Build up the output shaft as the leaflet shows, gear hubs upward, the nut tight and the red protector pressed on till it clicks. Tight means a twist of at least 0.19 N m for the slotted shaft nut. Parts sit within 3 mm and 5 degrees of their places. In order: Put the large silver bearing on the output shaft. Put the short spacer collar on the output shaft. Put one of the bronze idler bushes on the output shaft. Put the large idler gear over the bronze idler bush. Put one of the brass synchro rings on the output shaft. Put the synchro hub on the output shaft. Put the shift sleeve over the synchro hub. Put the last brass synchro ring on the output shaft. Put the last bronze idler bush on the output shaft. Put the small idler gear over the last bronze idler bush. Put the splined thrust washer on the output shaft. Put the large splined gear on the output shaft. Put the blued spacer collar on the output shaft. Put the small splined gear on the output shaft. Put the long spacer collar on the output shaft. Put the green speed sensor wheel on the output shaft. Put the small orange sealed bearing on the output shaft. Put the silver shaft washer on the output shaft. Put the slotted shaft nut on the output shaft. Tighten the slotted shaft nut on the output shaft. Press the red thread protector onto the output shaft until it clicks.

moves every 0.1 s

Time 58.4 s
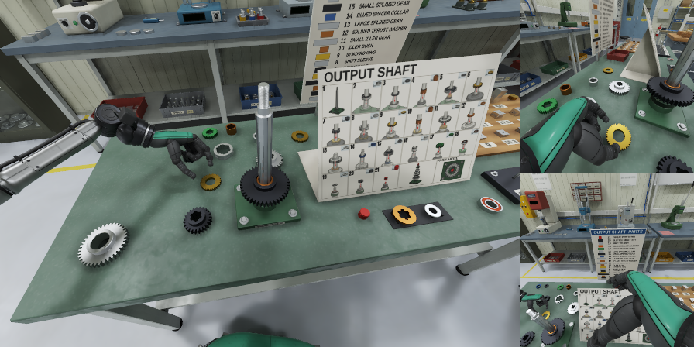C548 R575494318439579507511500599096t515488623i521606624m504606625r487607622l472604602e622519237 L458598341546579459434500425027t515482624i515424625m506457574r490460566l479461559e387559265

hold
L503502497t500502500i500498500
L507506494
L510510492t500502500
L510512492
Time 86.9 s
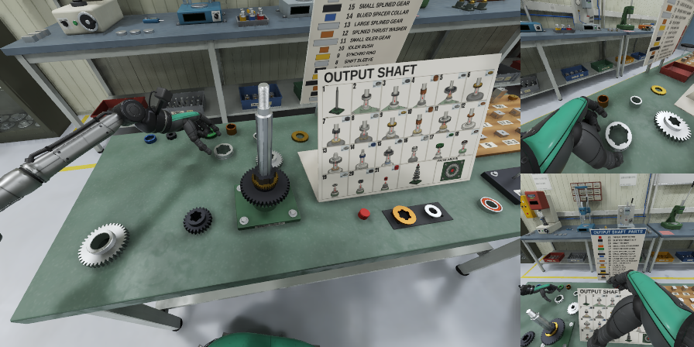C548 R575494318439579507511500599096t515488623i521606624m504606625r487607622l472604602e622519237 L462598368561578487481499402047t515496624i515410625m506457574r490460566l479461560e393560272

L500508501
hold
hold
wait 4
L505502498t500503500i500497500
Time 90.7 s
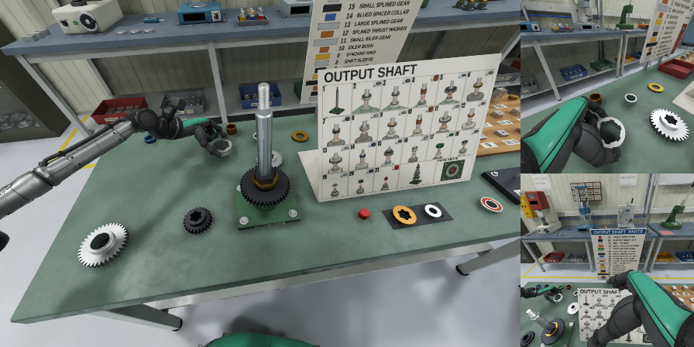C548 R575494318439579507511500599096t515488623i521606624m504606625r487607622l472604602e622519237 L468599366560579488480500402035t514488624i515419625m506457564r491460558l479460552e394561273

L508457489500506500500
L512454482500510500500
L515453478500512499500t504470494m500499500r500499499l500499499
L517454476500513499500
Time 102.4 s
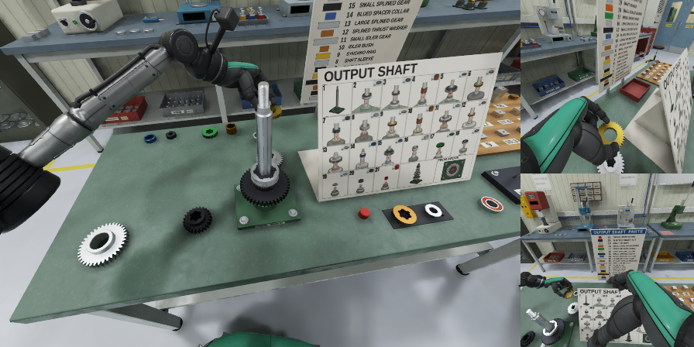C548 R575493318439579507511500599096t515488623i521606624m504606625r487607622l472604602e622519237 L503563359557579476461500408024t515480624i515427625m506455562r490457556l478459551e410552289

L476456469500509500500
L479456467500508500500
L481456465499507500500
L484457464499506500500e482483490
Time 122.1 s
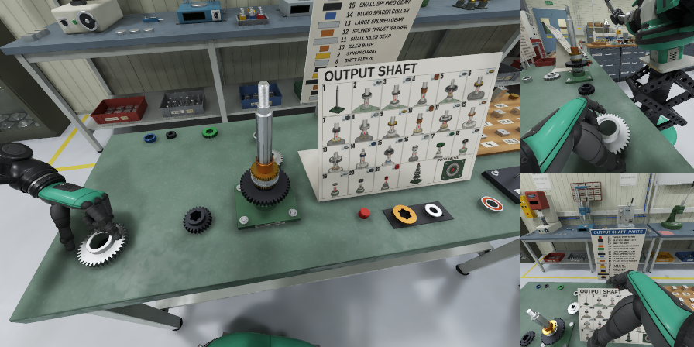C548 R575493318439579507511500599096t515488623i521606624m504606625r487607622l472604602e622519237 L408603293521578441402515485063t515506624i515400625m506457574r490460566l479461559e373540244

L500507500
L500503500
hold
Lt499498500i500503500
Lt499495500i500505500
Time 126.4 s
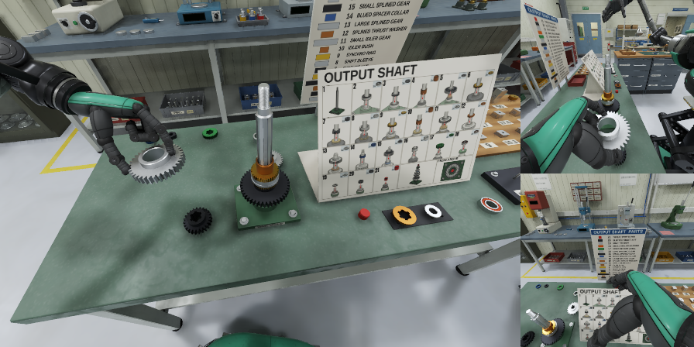C548 R575494318439579507511500599096t515488623i521606624m504606625r487607622l472604602e622519236 L451559314537578450411514457043t515492624i516412625m506455563r490457556l478458551e377543255

L538460519500487499500e510501522
L539461519500489499500
L540462518501491499500
L540461518501492499500
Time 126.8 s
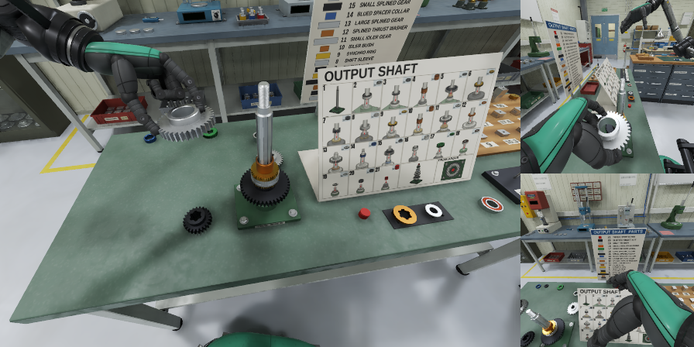C548 R575493318439579507511500599096t515488623i521606624m504606625r487607622l472604602e622519237 L467544321544578456418514444043t515492624i515412625m506455563r490457556l478458551e383544266

L538462516501494499500
L536465514500496499500
L531471512500497500500
L526476510
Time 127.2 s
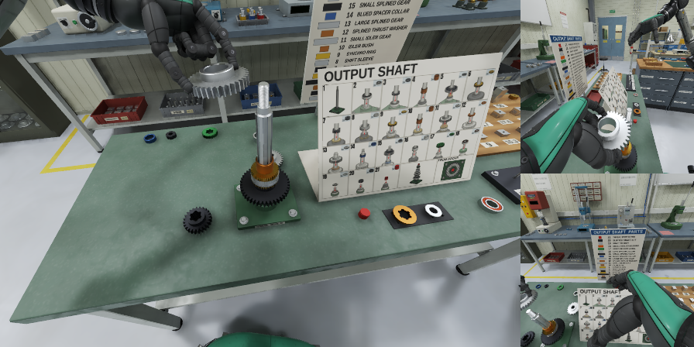C548 R575493318439579507511500599096t515488623i521606624m504606625r487607622l472604602e622519237 L482530327547578458422514439043t515492624i516412625m506455563r490457556l478458551e393541279

L519481507
L513486504501499499500t506457489
L507491502
hold
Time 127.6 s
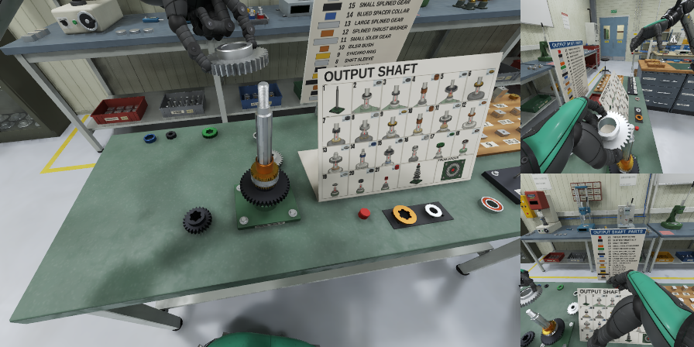C548 R575494318439579507511500599096t515488623i521606624m504606625r487607622l472604602e622519237 L488525329547578459423514438043t517492625i515412625m506455563r490457556l478458551e398539284

hold
hold
hold
hold
L503497495501500500500
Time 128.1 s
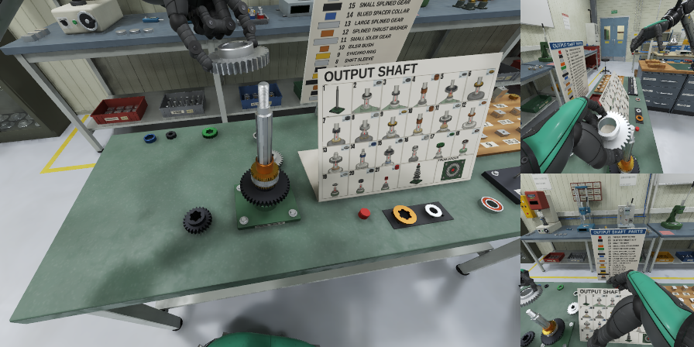C548 R575494318439579507511500599096t515488623i521606624m504606625r487607622l472604602e622519237 L488525330547578459423515438043t517492625i515412625m506455563r490457556l478458551e398539284

L508498490502500501500e497496498
L513498484503500502500
L516498480503500503500
L518497477504500503500
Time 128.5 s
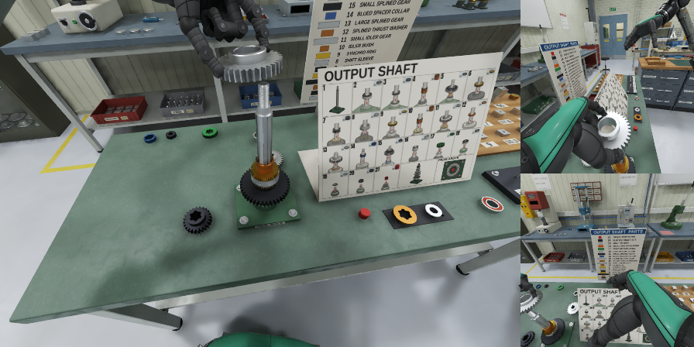C548 R575493318439579507511500599096t515488623i521606624m504606625r487607622l472604602e622519237 L494525323545581462422514439043t517492625i515412625m506455563r490457556l478458551e398538283

L518502477504500503500
L513515483503500502500t503457489
L506530491
L501540498
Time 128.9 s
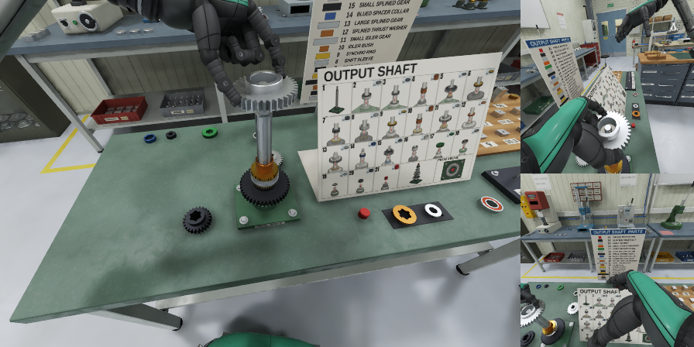C548 R575493318439579507511500599096t515488623i521606624m504606625r487607622l472604602e622519237 L498534317542583465422514439043t517492625i515412625m506455563r490457556l478458551e396540282

L499542500500500500500
L499542500e490513488
L500541499e491511488
L500538499
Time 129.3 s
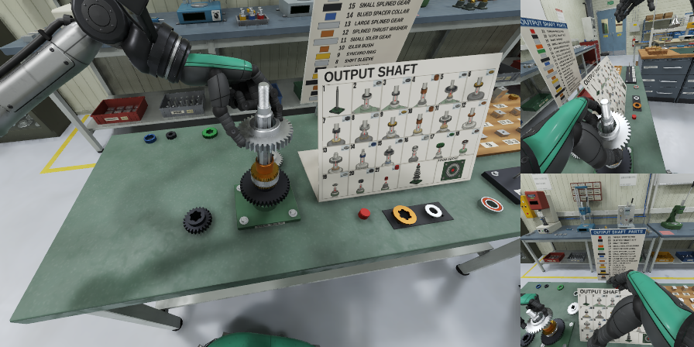C548 R575494318439579507511500599096t515488623i521606624m504606625r487607622l472604602e622519237 L498552318542583465422514439043t517492625i515412625m506455563r490457556l478458551e393546278

L499533499
L499526500
L499519500
L500513499
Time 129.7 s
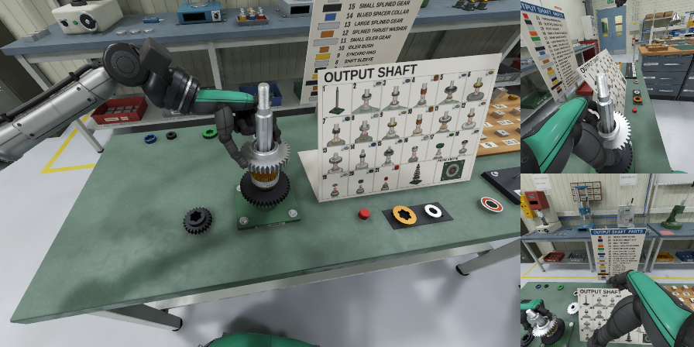C548 R575494318439579507511500599096t515488623i521606624m504606625r487607622l472604602e622519236 L498563318542583465422514439043t517492625i515412625m506455563r490457556l478458551e391550275

L500509499
L500507499
L499506500t502457489
L499506500
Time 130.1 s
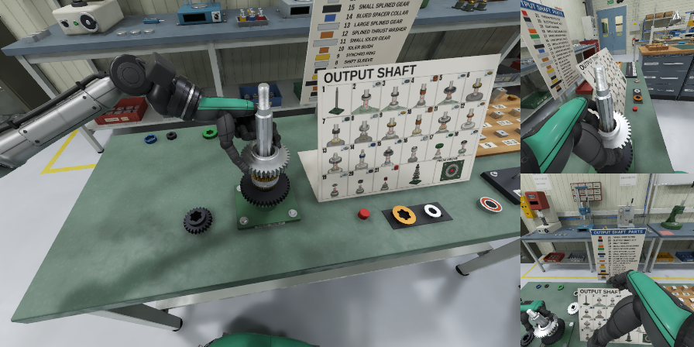C548 R575494318439579507511500599096t515488623i521606624m504606625r487607622l472604602e622519237 L498565318543583465422514439043t519491625i516412626m506455563r490457556l478458551e391551274

hold
hold
hold
hold
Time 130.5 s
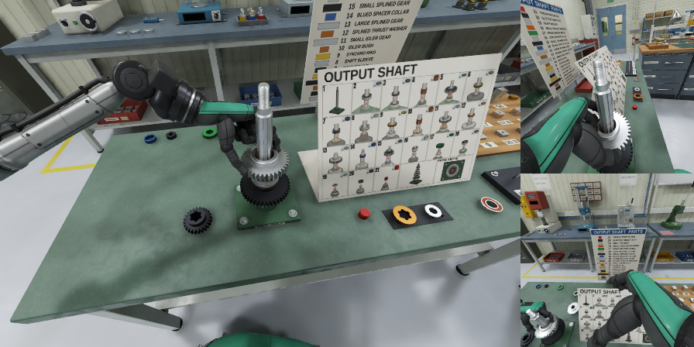C548 R575494318439579507511500599096t515488623i521606624m504606625r487607622l472604602e622519237 L498567318542583465422514439043t516491624i516412626m506455563r490457556l478458551e391552274

L500501500
L500507500
L500510500
L500508500
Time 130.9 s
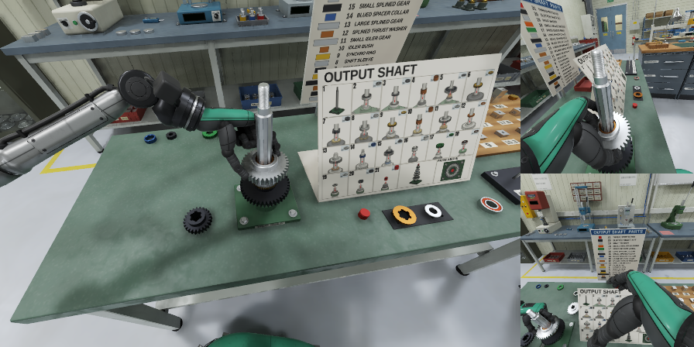C548 R575494318439579507511500599096t515488623i521606624m504606625r487607622l472604602e622519237 L498571318542583465422514439043t516492624i516412626m506455563r490457556l478458551e391553273

hold
L500500500
hold
hold
L500500499500500500500t502467494i502533495
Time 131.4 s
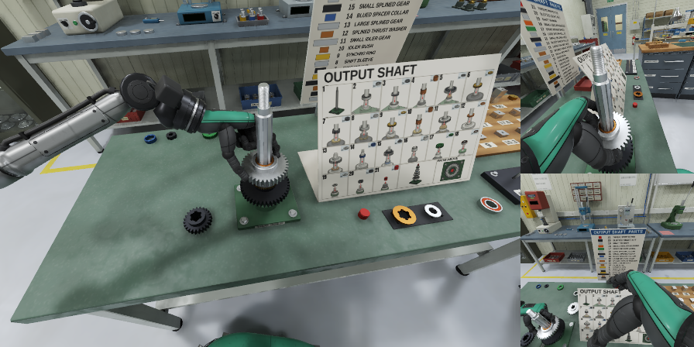C548 R575494318439579507511500599096t515488623i521606624m504606625r487607622l472604602e622519237 L498571318542583465422514439043t516492624i516412626m506455563r490457556l478458551e391553273

Lt500489500i500512500
L500499500t500501500i500499500
Lt500501500
Lt500501500i501498500
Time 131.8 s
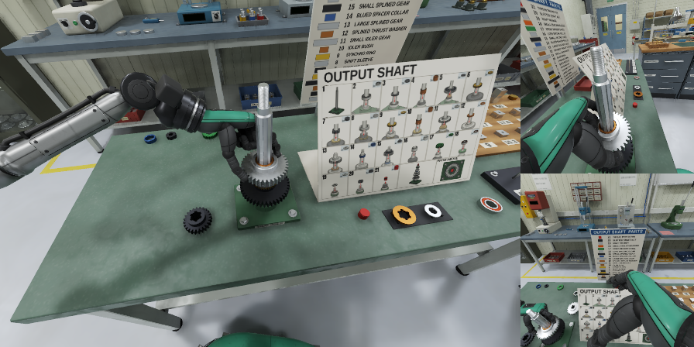C548 R575494318439579507511500599096t515488623i521606624m504606625r487607622l472604602e622519237 L498571318542583465422514439047t516495624i515410625m506455563r490457556l478458551e391553273

L499499500t500501500i500498500
L494497506t500505499i500495500m500501502r500501501l500501501
L490494514t500507499i500493500m500501505r500501502l501503503
L490485525t500509500i500491500m500500506r500502506l501503504
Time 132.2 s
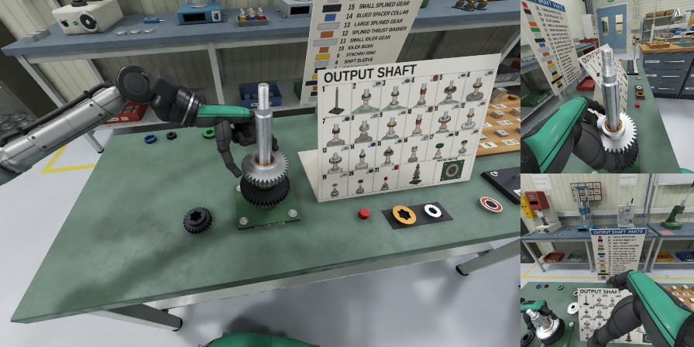C548 R575494318439579507511500599096t515488623i521606624m504606625r487607622l472604602e622519237 L496570322542583465422514439056t516500624i516403625m506456566r490458557l478460553e391553273

L495476532499500500500t499499501i499502500m500501509r500502509l501502508e515492519
L509467534498501501500t499492501i499507501
L524463530498501501500t500480500i500517501m500501502r500500502l500499502
L536461522498500501500t500498500i500501500m500500501r500500501l500500501
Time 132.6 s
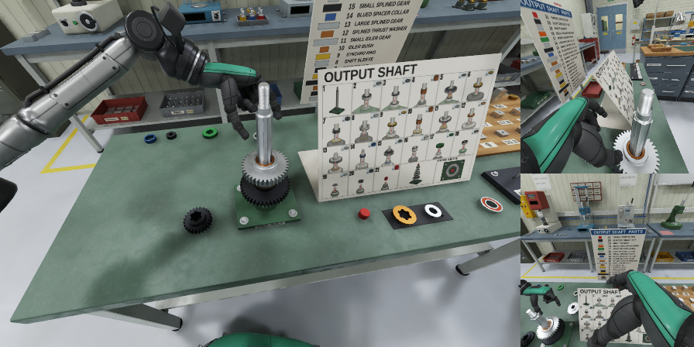C548 R575494318439579507511500599096t515488623i521606624m504606625r487607622l472604602e622519237 L501556334541583462421511440040t515490625i515413627m506457573r490459565l479461559e400549283

L541462514498499501500t500498500i500501499
L545467503498497501500i500499499
L548472492498496500500e529481517
L549478483498494500500i500504500
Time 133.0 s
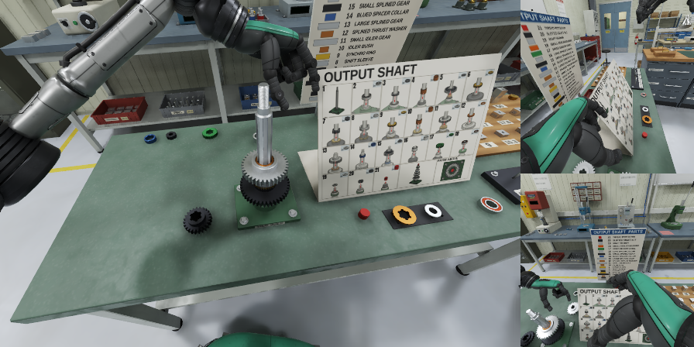C548 R575494318439579507511500599096t515488623i521606624m504606625r487607622l472604602e622519237 L519544334541582460423508437042t515491625i515412626m506457574r490459566l479461560e415542294

L549481477499494500500i500502500
L548486472499493500500t501489499i501512500m500500498r500500499l500499499
L548489469499493500500t500500499i500501500m500500501r500500501l500499500
L548494468498492500500t500494499i500507499m499500500r499500500
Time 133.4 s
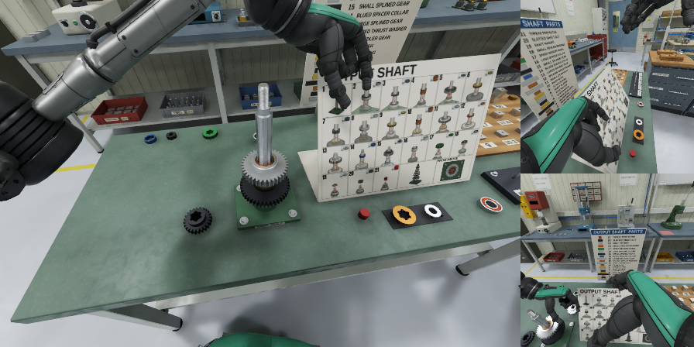C548 R575494318439579507511500599096t515488623i521606624m504606625r487607622l472604602e622519237 L539539323544582463429506430034t516487624i515419626m506457574r490460566l478461559e425537298

L547499468498491500500t499505500i499496500m500500501r500500501e525486506
L546508470498488500500i500497500
L544518472498486500500
L540530476498484500500
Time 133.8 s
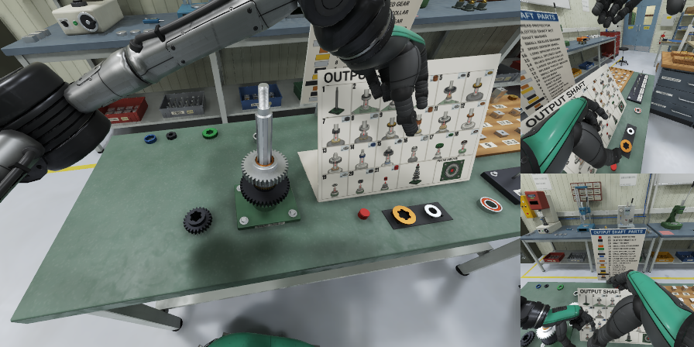C548 R575494318439579507511500599096t515488623i521606624m504606625r487607622l472604602e622519237 L558543311550581468442504419038t515490624i515416626m506457574r490460566l478460560e436533300

L534539482498482500500
L526548488498481499500
L520552493498482499500
L516555496499482499500e520522498
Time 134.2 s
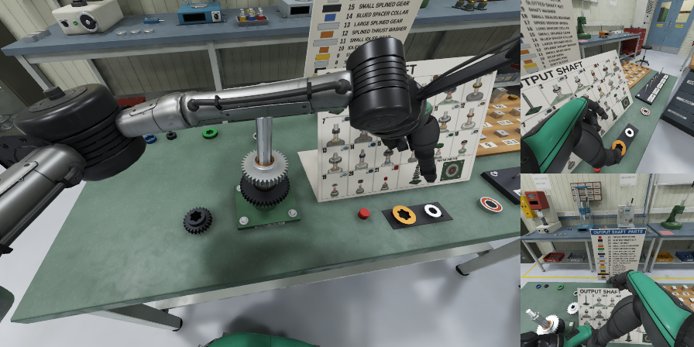C548 R575494318439579507511500599096t515488623i521606624m504606625r487607622l472604602e622519237 L568563307557580479464501407039t515490624i515416625m506457574r490460566l478460560e446538300

L514555498499482500500e521523497
L512554498499483500500e521525495
L510553499499485500500e520527493
L508548499499488499500e517525492
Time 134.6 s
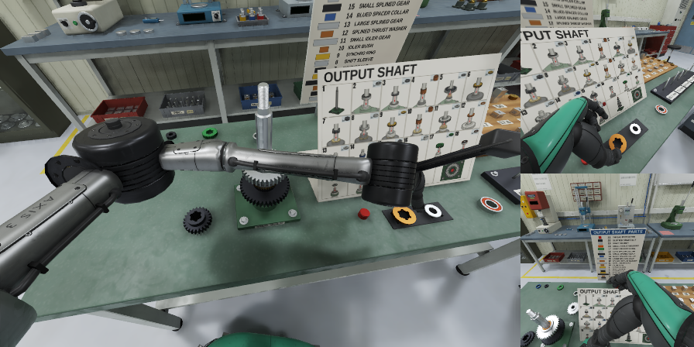C548 R575494318439579507511500599096t515488623i521606624m504606625r487607622l472604602e622519237 L573585307560579491485500401039t515490624i515416625m506457574r490460566l478460560e454548298

L506544499499491499500e513523492
L503534499500494500500e509518494
L501524499e505512496
L500512500
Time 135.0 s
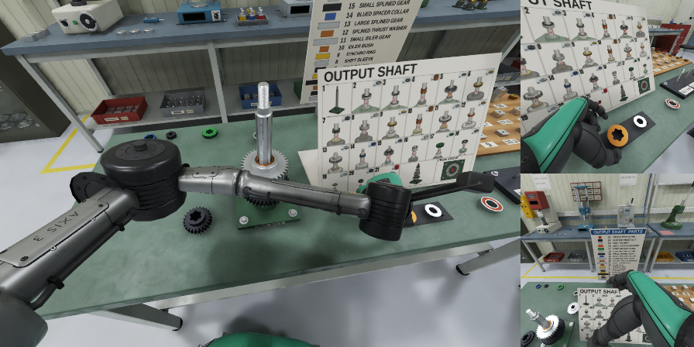C548 R575494318439579507511500599096t515488623i521606624m504606625r487607622l472604602e622519237 L575597307561579495492500400039t515490624i515416625m506457574r490460566l478460560e458555295

hold
L500500500
hold
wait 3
L504503499t500502500i500498500
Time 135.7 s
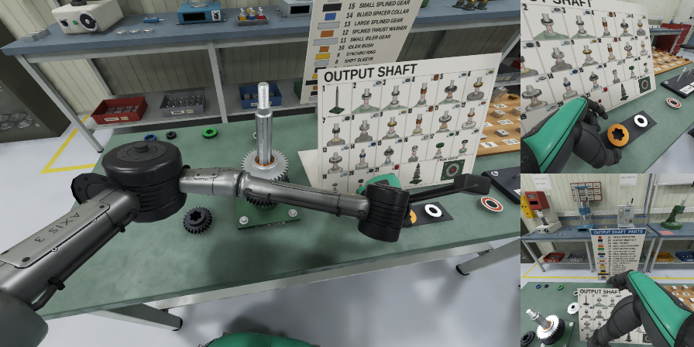C548 R575494318439579507511500599096t515488623i521606624m504606625r487607622l472604602e622519237 L575598307561579495492500400039t515490624i515416625m506457574r490460566l478460560e458556295

L508506499
L512510498t500502500e510511493
L512512499e510518491
L509512499499500500500e507519491
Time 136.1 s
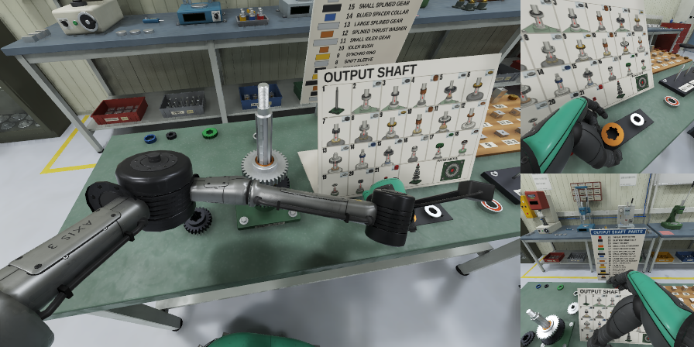C548 R575494318439579507511500599096t515488623i521606624m504606625r487607622l472604602e622519237 L579601307561579495492500400042t515492624i515414625m506457574r490460566l478460560e462560293

L504511500e502515493
Le500508496
hold
hold
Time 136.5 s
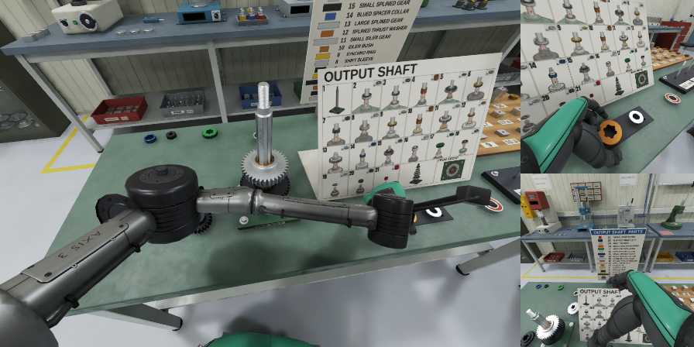C548 R575493318439579507511500599096t515488623i521606624m504606625r487607622l472604602e622519237 L580604306561579494492499400042t515492624i515414625m506457574r490460566l478460560e463564291

L500500500t500497500i500502500
Lt500495500i500505500
Lt500495500
Lt500496500i500505500
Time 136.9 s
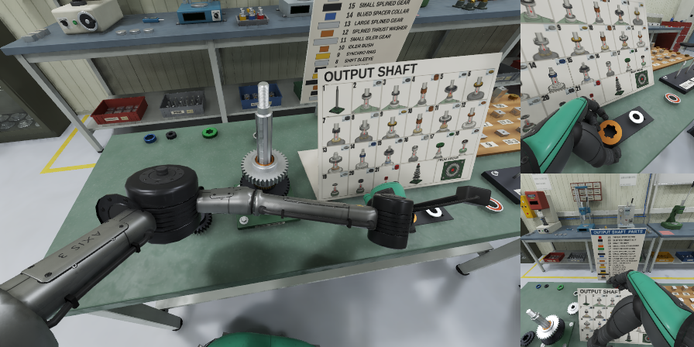C548 R575493318439579507511500599096t515488623i521606624m504606625r487607622l472604602e622519237 L580604307561579494492499400035t515488624i515419625m506457574r490460566l478460560e463564291

Lt500497500i500505500
Lt500497500i500505500
Lt500497500i500505500
Lt500496500i500505500
Lt500496500i500501500
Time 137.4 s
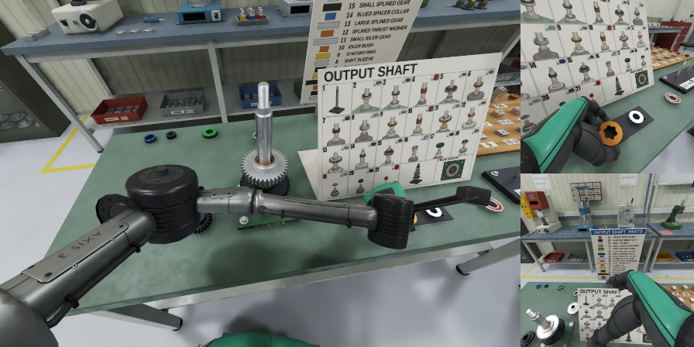C548 R575493318439579507511500599096t515488623i521606624m504606625r487607622l472604602e622519237 L580604307561579494492499400029t515484624i515424626m506457574r490460566l478460560e463564291

Lt501494499i501506499r500500499
Lt501487498i501514497m500500497r500500497l501500498
Lt501482497i502520496
Lm500500497r500500497l501500497
Lt501480497i502519496m500500497r500500497
Lm500500497l500500498
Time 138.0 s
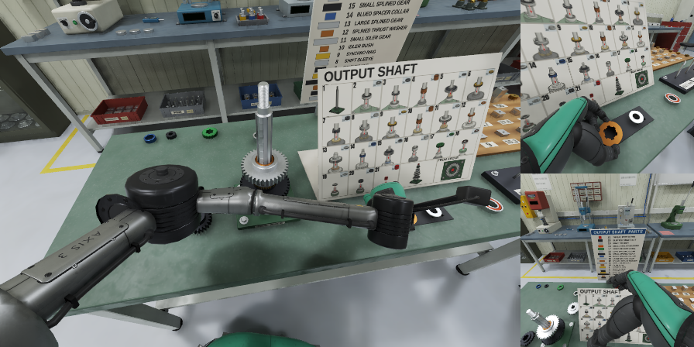C548 R575493318439579507511500599096t515488623i521606624m504606625r487607622l472604602e622519237 L580604307561579494492499400027t515483624i515426625m506456570r491460562l479460556e463564291

Lt502480496m500500497r500500497l500500498
hold
Lm500500497r499500497l500499498
L500495500
L499486500m500500497r500499498l500499498
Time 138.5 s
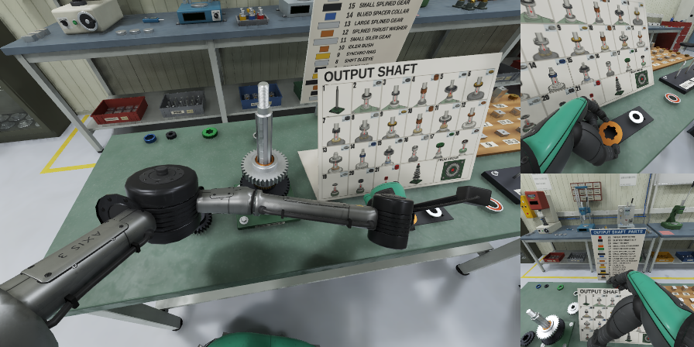C548 R575494318439579507511500599096t515488623i521606624m504606625r487607622l472604602e622519237 L580604307561579494492499400026t515483624i515426625m506456566r490460558l479459553e463564291

L496473500
L491461501500501499500e491483509
L483454502m500499499r499499499l500499498e483479512
L474452502500501500500e476479512
